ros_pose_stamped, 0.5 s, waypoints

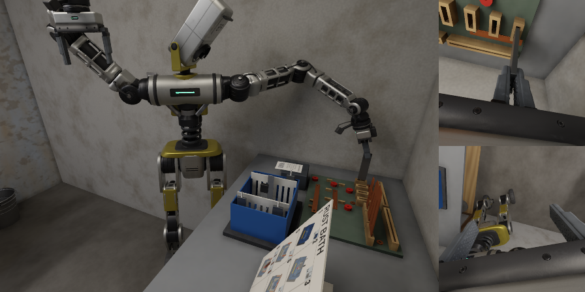R 313 -255 564, 0 0 -100, 0 -100 0, 110. L 208 742 166, 16 31 -94, -88 47 0, 7. Base. Camera 1070 90 601, -92 4 -39, 5 100 -2
right_pose: {position: {x: 0.3131, y: -0.2548, z: 0.5645}, orientation: {x: 1.000, y: -0.001, z: 0.000, w: 0.000}}
right_gripper: {position: 0.1100}
left_pose: {position: {x: 0.2077, y: 0.7420, z: 0.1659}, orientation: {x: -0.508, y: 0.843, z: 0.090, w: 0.152}}
left_gripper: {position: 0.0074}
base: {forward: 0.0000, left: 0.0000, turn_left: 0.000}

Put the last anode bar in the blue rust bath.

right_pose: {position: {x: 0.3129, y: -0.2551, z: 0.5644}, orientation: {x: 1.000, y: -0.001, z: 0.000, w: 0.000}}
left_pose: {position: {x: 0.2177, y: 0.7208, z: 0.2050}, orientation: {x: -0.449, y: 0.876, z: 0.079, w: 0.158}}
left_gripper: {position: 0.0004}
